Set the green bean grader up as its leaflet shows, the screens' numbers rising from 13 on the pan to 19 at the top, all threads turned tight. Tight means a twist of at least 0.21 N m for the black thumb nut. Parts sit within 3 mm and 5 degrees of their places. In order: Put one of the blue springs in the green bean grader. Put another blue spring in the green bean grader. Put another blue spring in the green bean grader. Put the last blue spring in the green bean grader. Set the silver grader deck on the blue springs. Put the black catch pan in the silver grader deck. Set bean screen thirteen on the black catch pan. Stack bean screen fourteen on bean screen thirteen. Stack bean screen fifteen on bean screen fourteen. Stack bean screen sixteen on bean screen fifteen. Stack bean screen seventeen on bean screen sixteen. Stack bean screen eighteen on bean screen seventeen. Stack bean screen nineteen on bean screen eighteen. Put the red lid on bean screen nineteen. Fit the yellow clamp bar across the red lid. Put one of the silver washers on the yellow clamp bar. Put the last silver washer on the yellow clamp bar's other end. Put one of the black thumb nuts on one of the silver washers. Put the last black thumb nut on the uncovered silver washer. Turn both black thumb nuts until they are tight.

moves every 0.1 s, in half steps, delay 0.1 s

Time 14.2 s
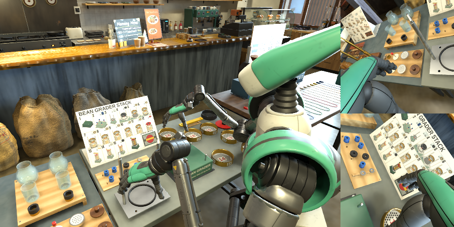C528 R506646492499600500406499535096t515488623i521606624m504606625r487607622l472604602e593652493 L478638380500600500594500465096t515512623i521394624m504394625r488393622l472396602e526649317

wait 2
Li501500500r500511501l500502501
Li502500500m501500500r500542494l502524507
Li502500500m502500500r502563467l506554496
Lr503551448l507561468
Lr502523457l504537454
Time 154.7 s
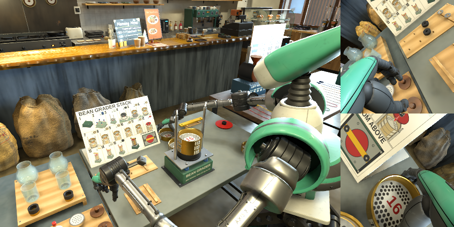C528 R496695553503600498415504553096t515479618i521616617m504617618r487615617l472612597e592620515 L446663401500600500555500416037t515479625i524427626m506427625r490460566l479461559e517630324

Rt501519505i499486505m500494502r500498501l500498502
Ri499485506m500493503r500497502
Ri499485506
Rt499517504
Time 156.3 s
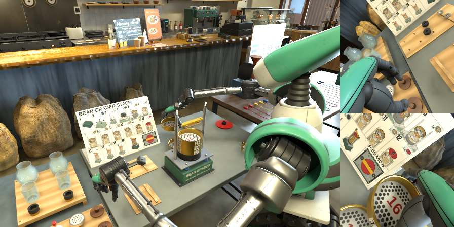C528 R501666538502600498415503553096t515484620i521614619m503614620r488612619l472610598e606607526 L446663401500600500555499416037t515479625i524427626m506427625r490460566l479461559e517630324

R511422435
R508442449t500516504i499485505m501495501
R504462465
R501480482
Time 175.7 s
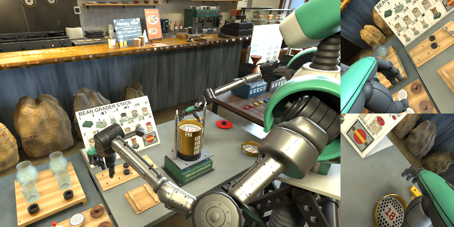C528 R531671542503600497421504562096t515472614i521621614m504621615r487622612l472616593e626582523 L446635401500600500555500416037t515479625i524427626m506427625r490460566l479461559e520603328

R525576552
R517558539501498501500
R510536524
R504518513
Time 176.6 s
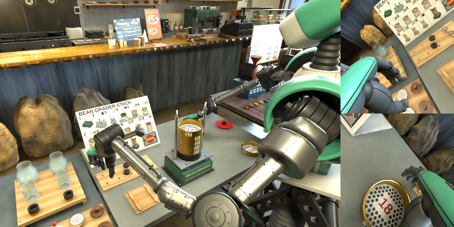C528 R536687553503600497420504560096t515472614i521621614m504621615r487622612l472616593e622590521 L446635401500600500555500416037t515479625i524427626m506427625r490460566l479461559e520603328

R499518499
R497536497501500499500
R496544496
R496538499
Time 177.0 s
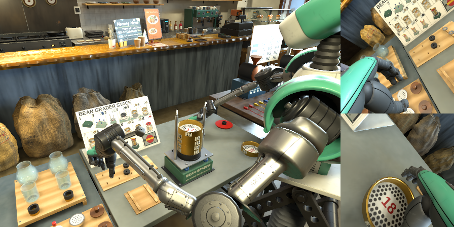C528 R536691552504600498420504560096t515472614i521621614m504621615r487622612l472616593e621592519 L446635401500600500555500416037t515479625i524427626m506427625r490460566l479461559e520603328

R499524499
hold
hold
Rt500503502i500498502m500498502r500497502l500497503
Rt500508505i500493506m500493506r500492506l500495505
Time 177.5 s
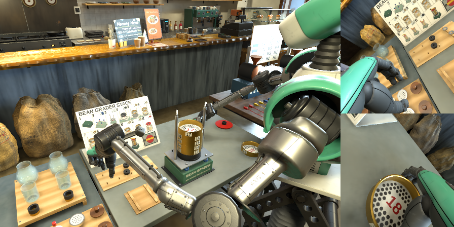C528 R536696552504600498420504560096t515472614i521621614m504621615r487622612l472616593e618595517 L446635401500600500555500416037t515479625i524427626m506427625r490460566l479461559e520603328

Rt500512507i500489508m500489508r500489507
Rt500507503i500497501m500499500r500495503
Rt500512504i500494501m500500498
Rt501522506i499490502m500498498
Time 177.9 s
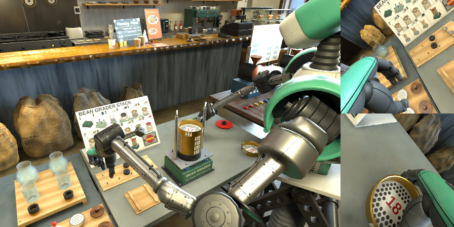C528 R536695552503600498420504560096t515477618i521617619m504614621r487613618l472611597e618595517 L446635401500600500555500416037t515479625i524427626m506427625r490460566l479461559e520603328

Rt501522506i499489504
Rt501521505i499487505m500494502r500498501l500498501
Ri499486505m500493502r500498502
Rt500519504
Rm501493502l500500501
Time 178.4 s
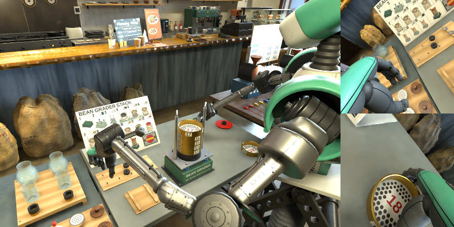C528 R536695552503600498420504560096t516484620i521615618m503615619r487613618l472609598e618595517 L446635401500600500555500416037t515479625i524427626m506427625r490460566l479461559e520603328

R500496500
R500480500e507484510
R500460497e517472517
R494434486501502501500e527464521
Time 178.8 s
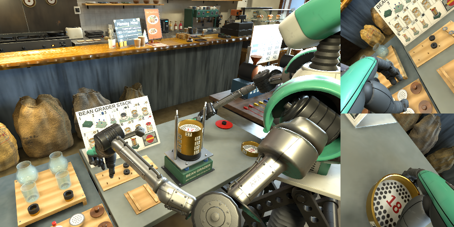C528 R536693552504600498420504560096t515484620i521615618m504615619r487612619l472609599e618594518 L446636401500600499555499416037t515479625i524427626m506427625r490460566l479461559e520603328

R487416470
R480406455
R477406447499502499500t499518504i500486505
R474408441
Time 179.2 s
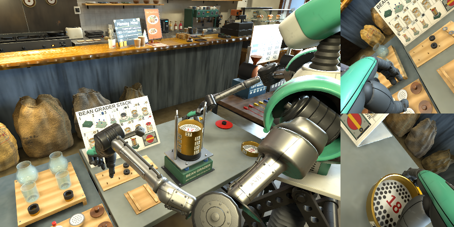C528 R533677545503600499421503561096t515484620i521615618m504615619r487612619l472609599e624587522 L446635401500600500555500416037t515479625i524427626m506427625r490460566l479461559e520603328

R471410438499502499500
R471410438e496470507
R472410439e492470506
R472408442500502500500e487472504
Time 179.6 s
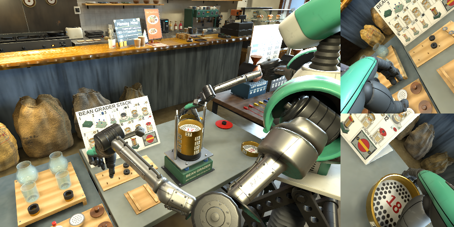C528 R528658533503600499422503562096t515484620i522614618m504615619r487612619l472609599e626581524 L446636401500600499555499416037t515479625i524427626m506427625r490460566l479461559e520603328

R471406441e483474503
R471406441499502499500t500517504i498485505m500493502
R471408441
R470412437
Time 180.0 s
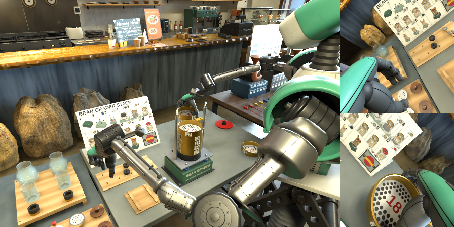C528 R522639521503600498423503564096t515484620i522614618m504614620r487612619l472609599e623575525 L446635401500600499555499416037t515479625i524427626m506427625r490460566l479461559e520603328

R471420430
R474440421e455480492
R478458414e452486489
R488480404500498500500e453494488
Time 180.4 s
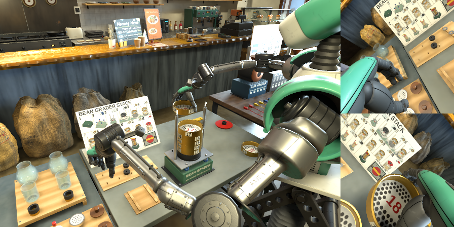C528 R517625506503600498423504564096t515484620i521614618m504614620r487612619l472609599e616571524 L446635401500600499555500416037t515479625i524427626m506427625r490460566l479461559e520603328

R499498398500496500500e457504486
R516508401e467508488
R527508412e476508490
R529506436499498499500e486506495
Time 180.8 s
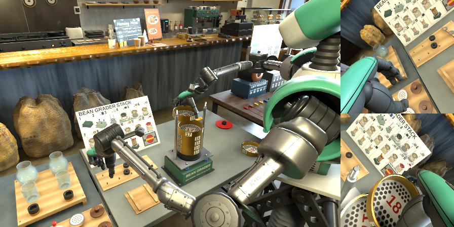C528 R517625486503600499422503563096t515484620i521614618m504614620r487612619l472609599e607571521 L446635401500600500555500416037t515479625i524427626m506427625r490460566l479461559e520603328

R524504459t500516504m500493502e496506499
R514500480e499502499
R506500491e499500499
Re501500501
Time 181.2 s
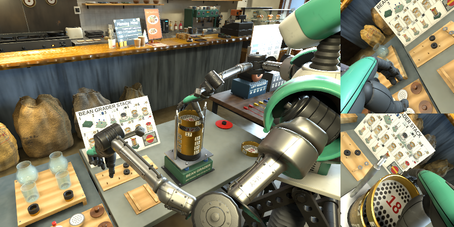C528 R522626478503600498422504562096t515483620i521614618m504614620r487612619l472609599e605572520 L446635401500600500555500416037t515479625i524427626m506427625r490460566l479461559e520603328

R501500499
hold
R500498500
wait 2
R504508499501500501500t500515504i499484506
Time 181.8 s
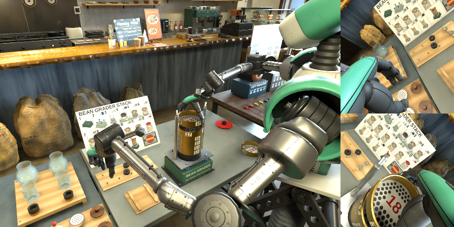C528 R522626478504600498421504562096t515483620i521614618m504614620r487612619l472609599e605573520 L446635401500600500555500416037t515479625i524427626m506427625r490460566l479461559e520603328

R506518497503500500500
R506524497503500500500
R501520499
R501516499
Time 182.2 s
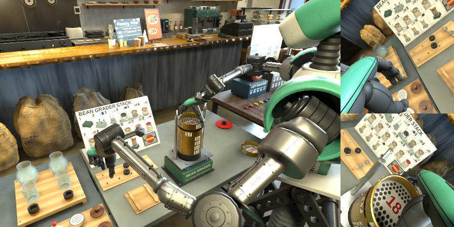C528 R522630478503600500421503562096t515483620i521614619m504613621r487612619l472609599e605574520 L446635401500600500555500416037t515479625i524427626m506427625r490460566l479461559e520603328

R500512500
R500508500
hold
hold
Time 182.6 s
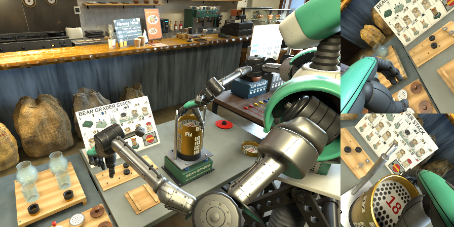C528 R522632478503600500421502562096t515482620i521614619m504613621r487612619l472609599e605575519 L446635401500600500555500416037t515479625i524427626m506427625r490460566l479461559e520603328

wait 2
R501502501t499508503i500492503m500497501
Rt500501500i500500501m500500501
Rt500499499i500501499m500501499r500501499l500501499
Rt500499499i500501499m500502498r500502499l500502498
Rt500498499i500500499m500502498r500503498l500503498
Rt499498499i500502499m500503498r500504498l500503498
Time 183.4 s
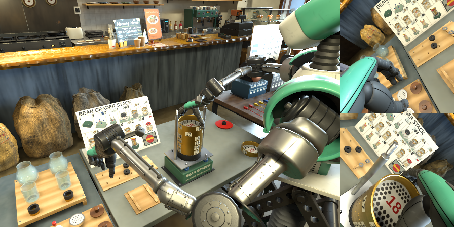C528 R522632478503600500421502562096t516480618i521617617m504615619r487613618l472610598e605576520 L446635401500600500555500416037t515479625i524427626m506427625r490460566l479461559e520603328

Rt499493496i499506496m500505497r500508494l500508493
Rt500493495i499506495m500505497r500508494l500506494
Rt500495497i500503498r500505496
Rt500498498i501500500
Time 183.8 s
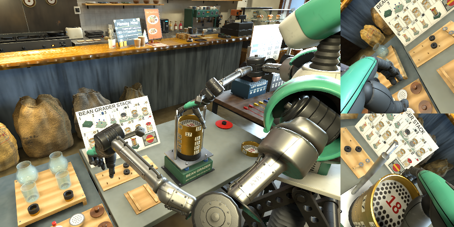C528 R522632478503600500421503562096t516474615i521622613m503621616r487622612l472617593e605576520 L446635401500600500555500416037t515479625i524427626m506427625r490460566l479461559e520603328

R501488499i500499501
R501470499
R504456504e504478504
R511450511500502500500e511472508
